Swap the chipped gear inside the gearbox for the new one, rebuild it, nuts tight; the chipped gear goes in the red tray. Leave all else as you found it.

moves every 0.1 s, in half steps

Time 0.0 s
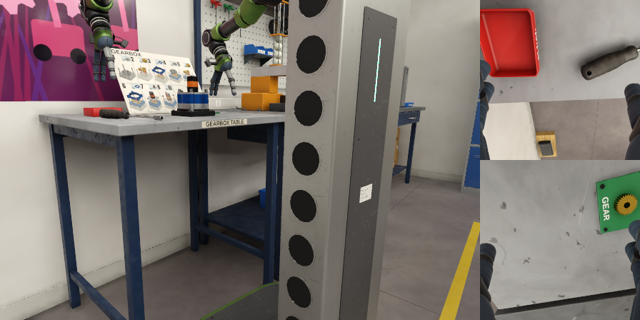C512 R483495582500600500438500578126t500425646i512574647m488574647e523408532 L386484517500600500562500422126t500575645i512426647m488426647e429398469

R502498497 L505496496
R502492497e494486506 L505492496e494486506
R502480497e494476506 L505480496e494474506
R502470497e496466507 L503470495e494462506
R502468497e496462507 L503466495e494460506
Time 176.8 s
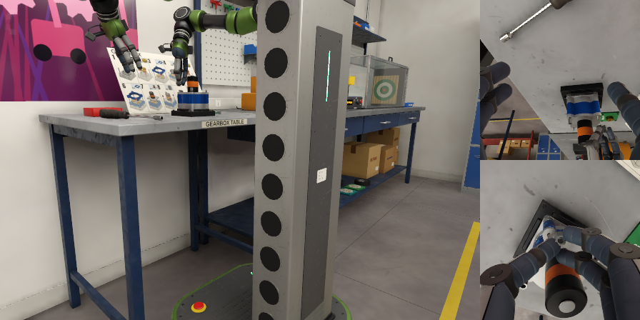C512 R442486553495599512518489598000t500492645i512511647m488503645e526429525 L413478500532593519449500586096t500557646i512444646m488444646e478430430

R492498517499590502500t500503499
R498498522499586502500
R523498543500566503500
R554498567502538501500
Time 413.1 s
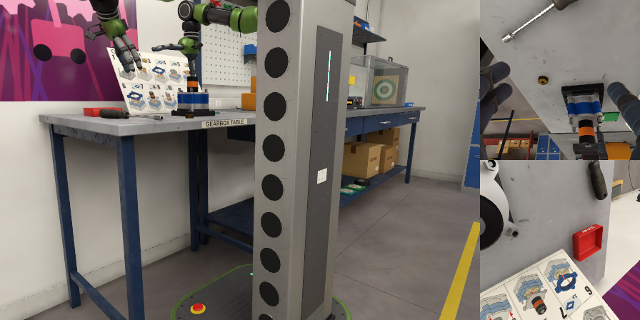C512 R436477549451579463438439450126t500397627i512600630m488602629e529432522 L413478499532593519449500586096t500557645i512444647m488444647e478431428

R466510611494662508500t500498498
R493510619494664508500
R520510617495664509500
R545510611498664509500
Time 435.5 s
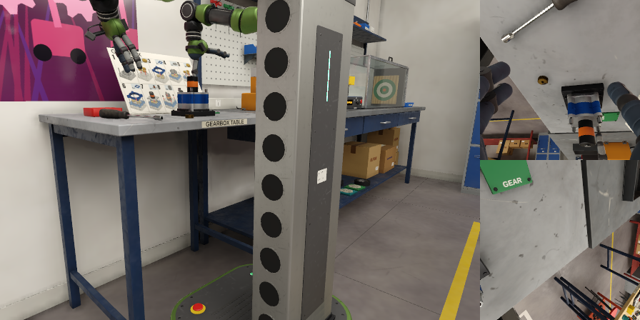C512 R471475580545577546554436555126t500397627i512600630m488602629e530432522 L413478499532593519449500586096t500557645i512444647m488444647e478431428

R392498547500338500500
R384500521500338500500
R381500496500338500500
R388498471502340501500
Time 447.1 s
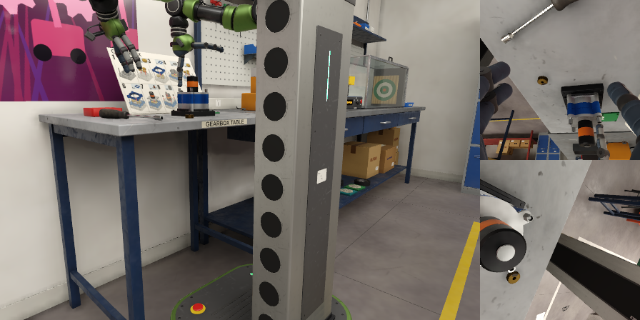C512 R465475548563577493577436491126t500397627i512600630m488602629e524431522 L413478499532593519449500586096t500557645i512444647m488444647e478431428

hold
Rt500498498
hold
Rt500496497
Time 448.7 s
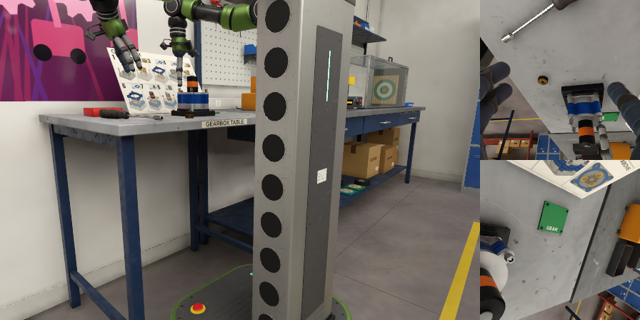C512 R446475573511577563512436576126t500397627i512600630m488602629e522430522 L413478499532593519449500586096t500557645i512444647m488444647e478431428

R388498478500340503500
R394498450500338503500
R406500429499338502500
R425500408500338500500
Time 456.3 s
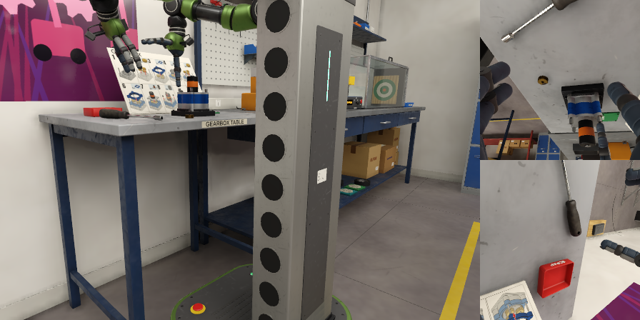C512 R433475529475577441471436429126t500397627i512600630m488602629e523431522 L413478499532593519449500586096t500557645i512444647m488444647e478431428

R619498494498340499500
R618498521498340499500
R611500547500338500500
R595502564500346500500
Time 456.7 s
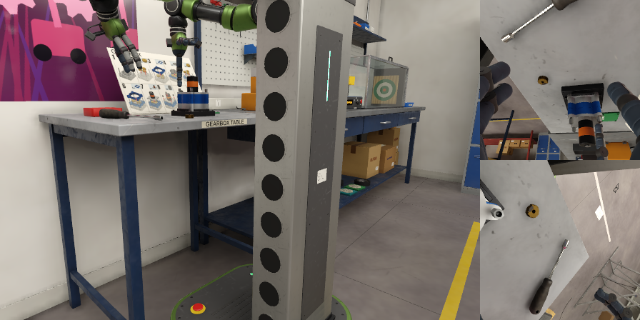C512 R453474530531576443537435433126t500397627i512600630m488602629e524431522 L413478499532593519449500586096t500557645i512444647m488444647e478431428

R562512557500388500500
R529522531500446500500
R488522486500526500500
R453516450501592498500
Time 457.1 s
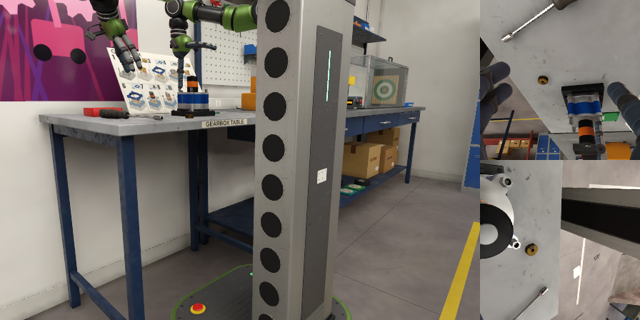C512 R461476537551577462563437454126t500398628i512600630m488602629e524431522 L413478499532593519449500586096t500557645i512444647m488444647e478431428

R423512437498636496500t500499498
R400512449495656496500
R388510471492660497500
R383510497492662497500
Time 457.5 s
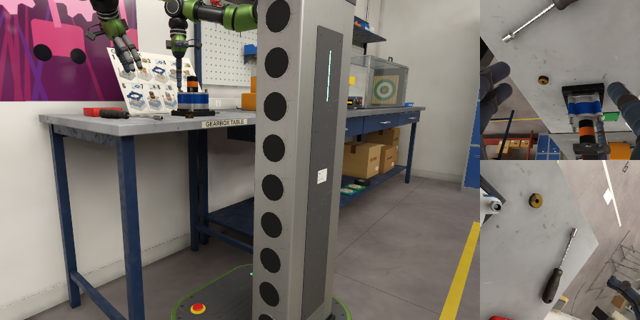C512 R446477528508579439512438422126t500398628i512600630m488602629e524431521 L414478499532593519449500586096t500557645i512444647m488444647e478431428

R384510521491662498500t500498498
R393510546492662501500t500497497
R407508570492662504500
R425510589493662505500t500497497
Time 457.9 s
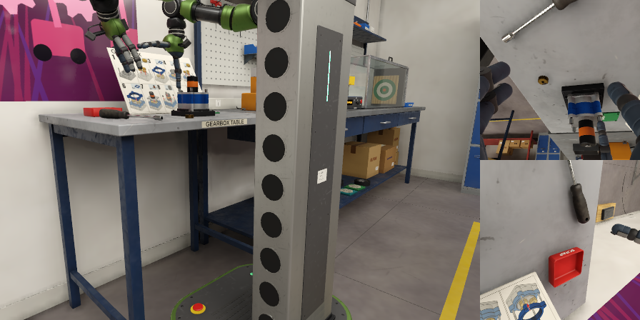C512 R427477534458579456447439442126t500398628i512600630m488602629e522430522 L414478499532593519449500586096t500557645i512444647m488444647e478431428

R447508606492662507500
R471508615494662508500t500497497
R497510620497662508500t500497497
R524510615499660507500t500497497
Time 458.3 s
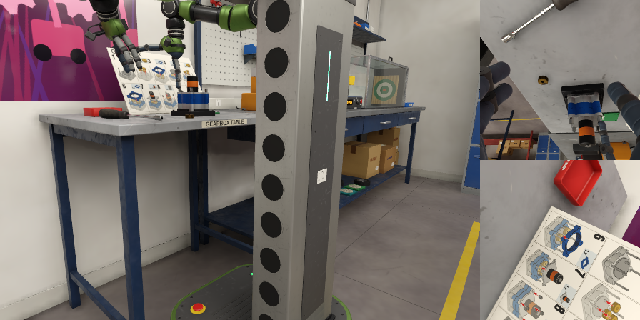C512 R419477552439579505421438505126t500397627i512600630m488602629e521430523 L413478499532593519449500586096t500557645i512444647m488444647e478431428

R550510608502662507500t500497497
R574508594504662508500
R593508576505662507500
R609508555505662507500
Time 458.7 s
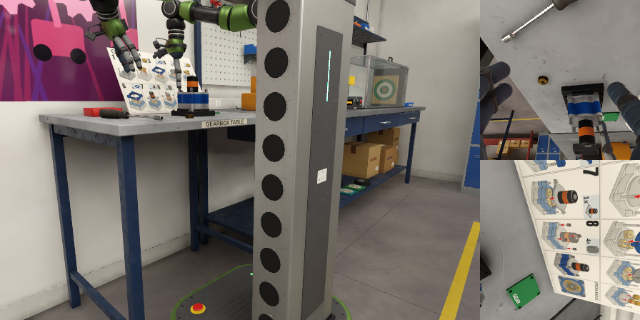C512 R429477569466579551454438564126t500397627i512600630m488602629e521430523 L413478499532593519449500586096t500557645i512444647m488444647e478431428

R619508530506664505500
R623508502508664503500
R620508477507664501500
R612508451508664499500
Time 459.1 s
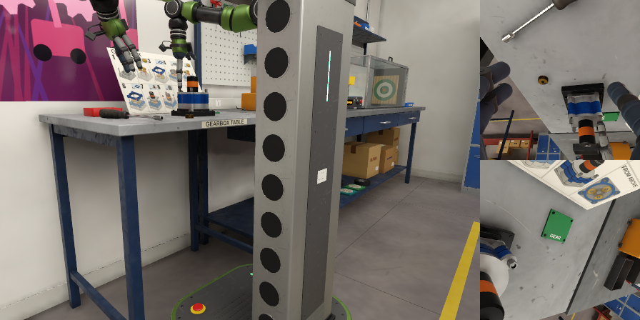C512 R449477572518579559522438576126t500397627i512600630m488602629e523430523 L414478499532593519449500586096t500557645i512444647m488444647e478431428

R597508429508664496500
R579508409507664495500
R557508395505664494500
R535506390505656494500
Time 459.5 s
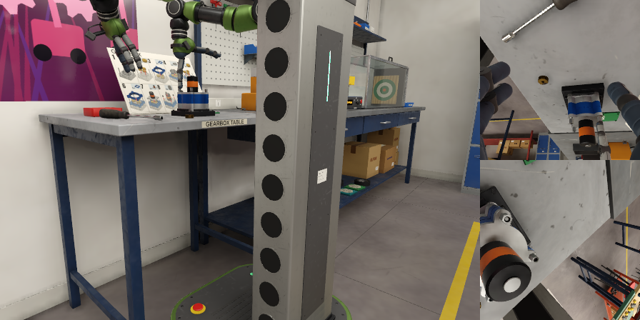C512 R463477559558579522572438531126t500398627i512600630m488602629e524431522 L414478499532593519449500586096t500557645i512444647m488444647e478431428

R517494417503614492500t500496496
R506482451503566492500
R502480481
R501484493t500497497
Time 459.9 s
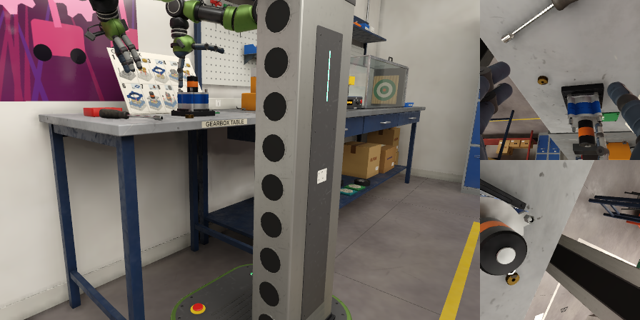C512 R465475548563577493577436492126t500397627i512600630m488602629e524431522 L413478499532593519449500586096t500557645i512444647m488444647e478431428

Rt500499499
hold
hold
Rt500499500
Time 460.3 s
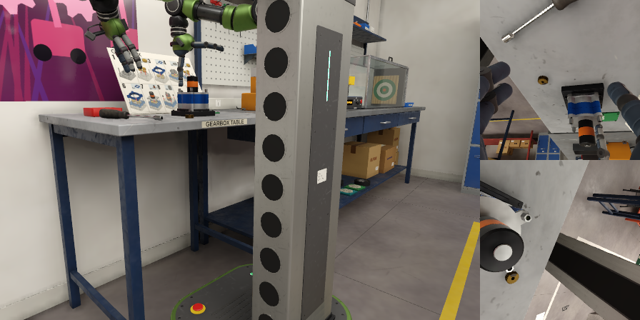C512 R465474548564577492576436491126t500397627i512600630m488602629e524431522 L413478499532593519449500586096t500557645i512444647m488444647e478431428

R502502520500474500500
R498502554500426500500
R488502587500380500500t500501500
R468502599500354500500
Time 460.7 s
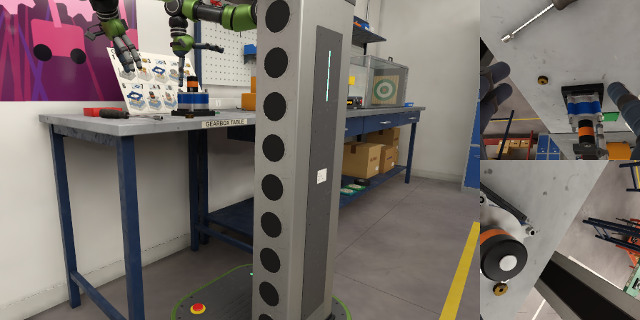C512 R465475555563576512575436515126t500397627i512600630m488602629e524431522 L413478499532593519449500586096t500557645i512444647m488444647e478431428

R445500596500344500500
R422500583502340501500
R405500565500340503500
R393500543500340503500
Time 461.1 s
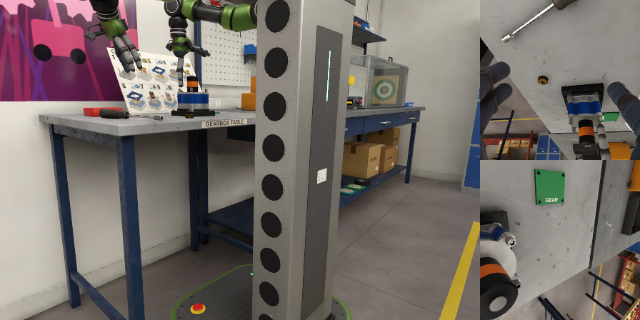C512 R453475571531577556536436567126t500399628i512600630m488602629e523431522 L413478499532593519449500586096t500557645i512444647m488444647e478431428

R387500518499340502500
R382500491500338500500
R388500465500338500500
R399498438502338501500
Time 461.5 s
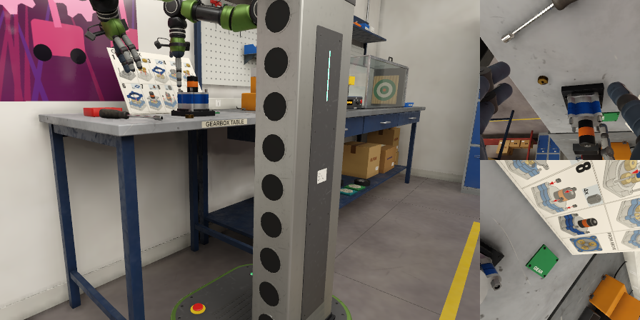C512 R433475572476577559470436571126t500399628i512600630m488602629e522430522 L413478499532593519449500586096t500557645i512444647m488444647e478431428

R416498419499340502500
R437498402499340502500
R460498389499340502500
R485498384499340502500
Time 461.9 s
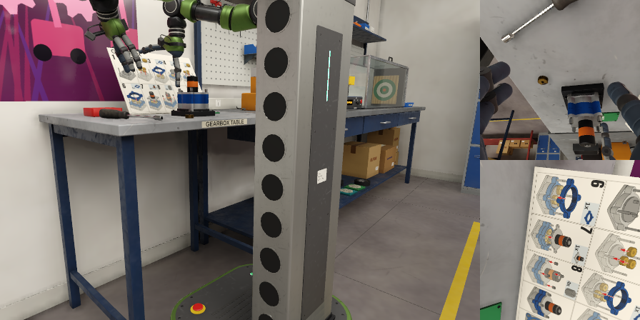C512 R420475557439577518426436521126t500399628i512600630m488602629e522430522 L413478499532593519449500586096t500557645i512444647m488444647e478431428

R511498382499340502500
R536500386500340500500
R560500397500340500500
R582500412500340500500
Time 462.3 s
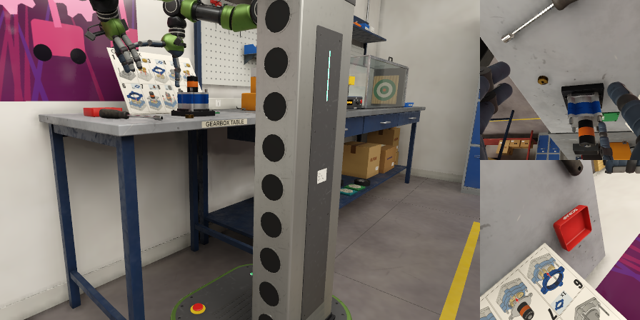C512 R423475537448577463438436455126t500399628i512600630m488602629e523431522 L413478499532593519449500586096t500557645i512444647m488444647e478431428

R599498433498340499500
R613498457498338499500
R619498481498338499500
R621500508500338500500
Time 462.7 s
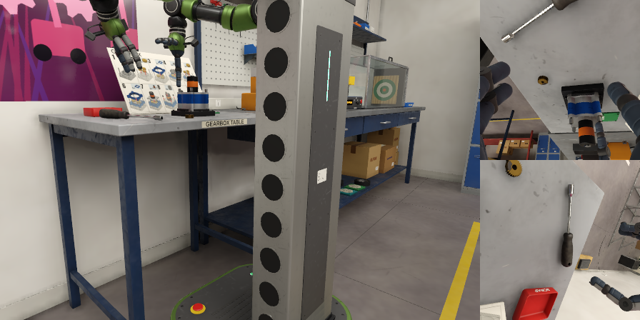C512 R441475527497577436496436423126t500399628i512600630m488602629e523431522 L413478499532593519449500586096t500557645i512444647m488444647e478431428

R614500533500340500500
R605500557500340500500
R579506562500366500500
R547520544500414500500
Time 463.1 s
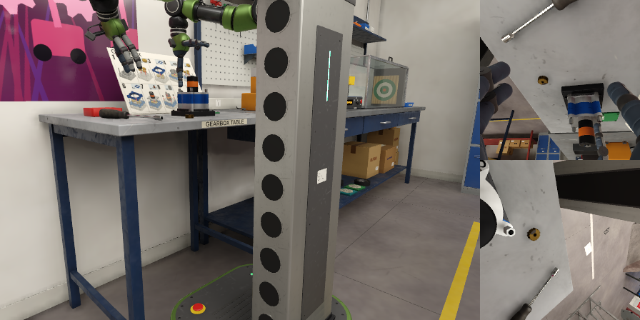C512 R459475535547577456556436448126t500399628i512600630m488602629e524431522 L413478499532593519449500586096t500557645i512444647m488444647e478431428

R508524506501486498500
R469518465501562498500
R436516442498618496500t500496497
R410514442495648496500
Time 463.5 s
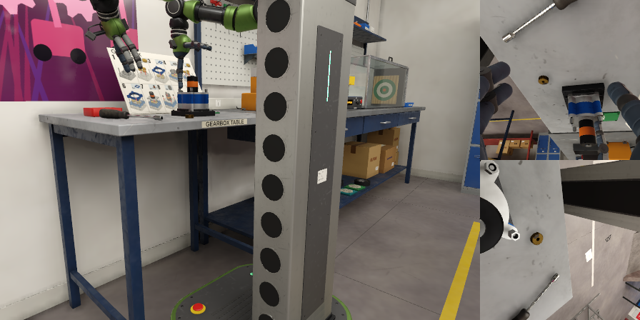C512 R457477532539579452550438440126t500400629i512600630m488602629e525431521 L414478499532593519449500586096t500557645i512444647m488444647e478431428

R391512460492658497500t500495496
R383512484492660497500
R382512511491662498500t500496496
R389512538490662500500t500496496
